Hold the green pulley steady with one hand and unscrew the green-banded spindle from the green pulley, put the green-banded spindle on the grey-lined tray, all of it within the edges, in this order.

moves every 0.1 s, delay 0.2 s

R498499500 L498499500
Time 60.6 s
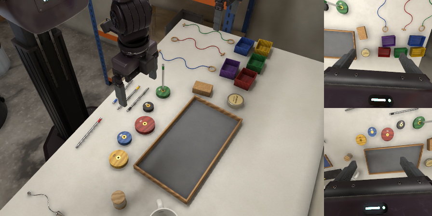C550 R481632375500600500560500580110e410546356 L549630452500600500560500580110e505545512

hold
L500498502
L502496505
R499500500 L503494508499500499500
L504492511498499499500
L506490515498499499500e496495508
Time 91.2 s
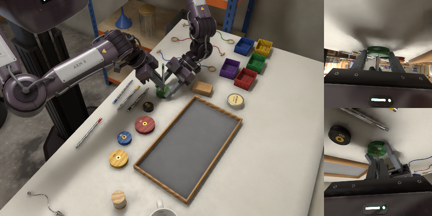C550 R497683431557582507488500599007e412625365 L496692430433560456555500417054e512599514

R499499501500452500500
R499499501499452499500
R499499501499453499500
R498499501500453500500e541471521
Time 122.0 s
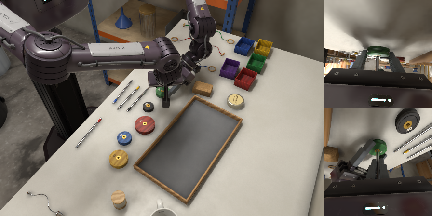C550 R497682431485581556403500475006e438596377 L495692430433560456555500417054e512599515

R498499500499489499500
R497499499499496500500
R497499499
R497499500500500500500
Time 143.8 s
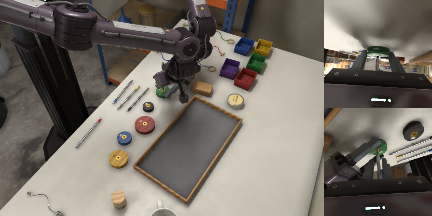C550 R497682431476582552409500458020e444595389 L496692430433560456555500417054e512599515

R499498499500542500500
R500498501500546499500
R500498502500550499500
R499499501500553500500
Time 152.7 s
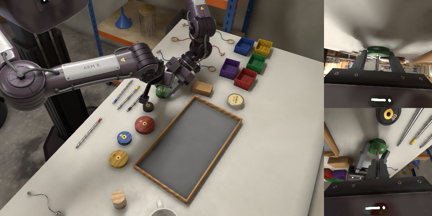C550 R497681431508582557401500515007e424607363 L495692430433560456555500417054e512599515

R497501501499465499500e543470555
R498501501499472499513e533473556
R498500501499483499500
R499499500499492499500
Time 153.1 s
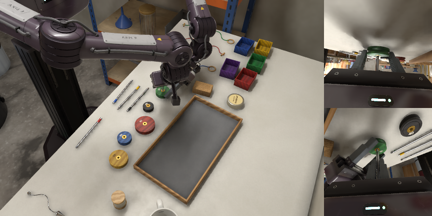C550 R497681431477581554408500461007e442594385 L495692430433560456555500417054e512599515

hold
hold
hold
hold
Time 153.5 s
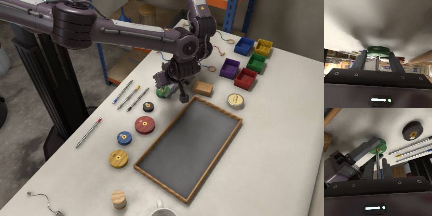C550 R497681431474582552411500455020e444593390 L496692430434560456555500417054e512599515

hold
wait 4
Re502504508
R496500500500502500500
R495501501500513501500
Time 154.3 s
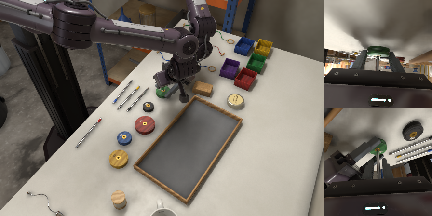C550 R497681431474582551411500455020e444593390 L495692430433560456555500417054e512599515

R496501500500525500500e475518448
R498499499500535499500e461525440
R499498500500542499500
R499498500500546500500
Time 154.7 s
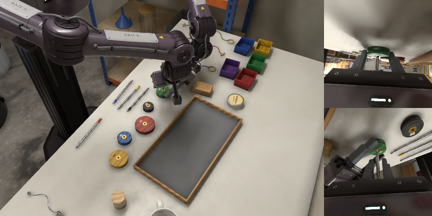C550 R497682431488582556402500480020e433601371 L496692430433560456555500417054e512599515

R499498501500549500500
R500499501500553500500
R500499500500554500500
R499499499500555500500
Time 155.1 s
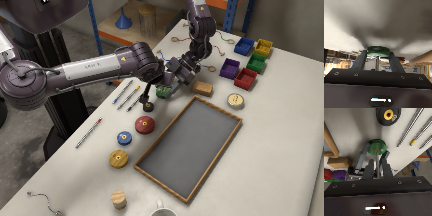C550 R497682431529582549414500551020e412616357 L495692430434560456555500417054e512599515

R499500499500555500500
R499500500500555499500
R500500501499555499500
R500500501499555500500
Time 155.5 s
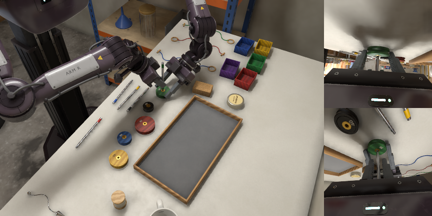C550 R497681431556582511482499598020e409629365 L495692430433560456555500417054e512599515

R499499501499555500500
R497500501499550501500
R497500501499541501500
R498500501499527500480
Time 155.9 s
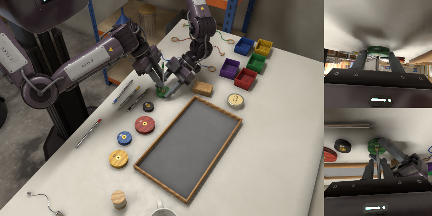C550 R497681431545582466561499579020e411644395 L495692430433560456555500417054e512599515

R499499500499511500500
R499499500
R499499500500500499500
hold
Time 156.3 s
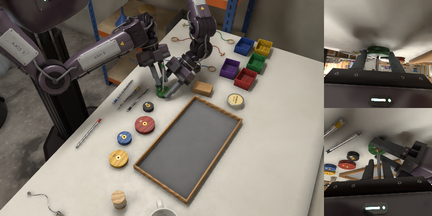C550 R497681431530582452584501554015e414644401 L495692430433560456555500417054e512599515

hold
R498499500500494501500
R498499500500484501500
R499499500500472500500
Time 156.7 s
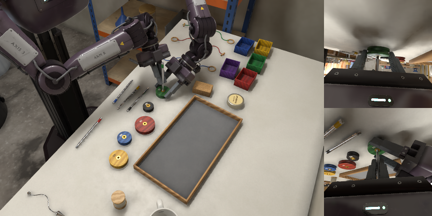C550 R497681431532582453583500555006e414644400 L495692430433560456555500417054e512599515

R499499499499461500500
R499499500499454500500
R499499500500452500500e503464437
R499499500500452500500
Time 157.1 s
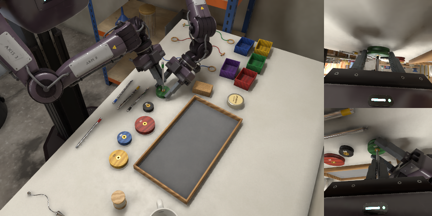C550 R497681431551582473548499588006e409641382 L495692430434560455556500417054e512599515

R498500500499453500500
R498500501499452500500
R498499501500452500500
R498500501500452500500
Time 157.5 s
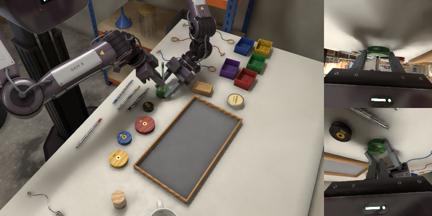C550 R497681431556582514476500597007e408623360 L495692430433560456556500417054e512599515

R499500501499452500500
R499500501499452500500e531473506
R499500501500453500500
R498500501500453500500
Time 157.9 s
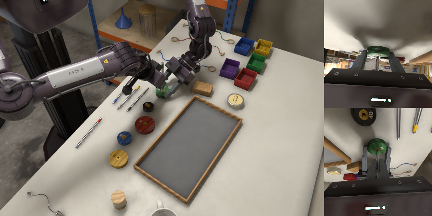C550 R497681431531582548416499554007e416612358 L495692430433560456556500417054e512599515

R497500501500455499500
R497500501500459499500
R497500501500466500500e542471560
R498500501499474499513
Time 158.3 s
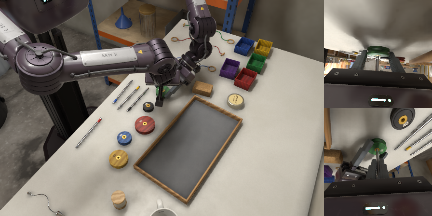C550 R497681431492581558401500487007e436599374 L495692430433560456555500417054e512599515

R498499500499485499500
R498499500499494499500
hold
hold
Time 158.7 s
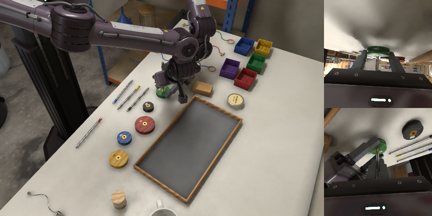C550 R497681431474581552411500455007e444593390 L496692430433560456555500417054e512599515

hold
hold
hold
hold
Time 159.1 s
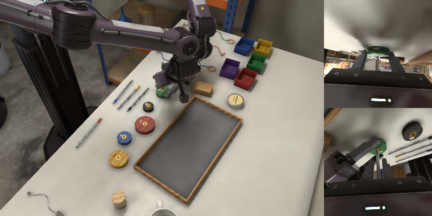C550 R497681431474582551411500455020e444593390 L495692430433560456555500417054e512599515

hold
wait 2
Re503505509
R496500500500504500500
R496501501500516501500e485511467
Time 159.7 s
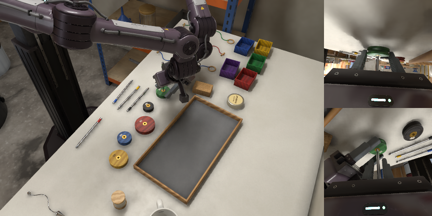C550 R497681431474582551411500455020e444594391 L495692430433560456555500417054e512599515

R496501500500527500500e472518445
R497499500500535499500
R499497500500541499500
R500497500500546500500
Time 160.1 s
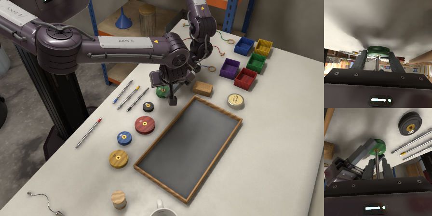C550 R497682431494582557400500490020e432602370 L495692430433560456555500417054e512599515

R500498501501550500500
R500499501501552500500
R499500500500554500500
R499500499500555500500
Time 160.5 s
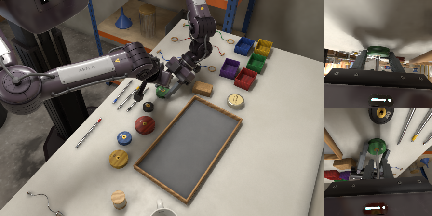C550 R497681431535582546421499561020e412617358 L495692430433560456555500417054e512599515

R499500499500555500500
R499500500499555500500
R500499500499556500500
R500499500499556499500
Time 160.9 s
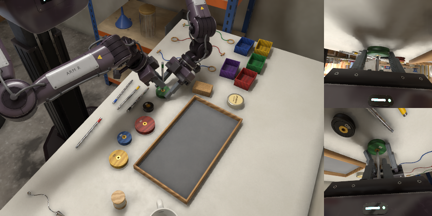C550 R497681431557582504494499600020e408630366 L495692430433560456555500417054e512599515

R499500501499555500500
R498500501499549501500
R497500501499539501500
R498499500499525500480
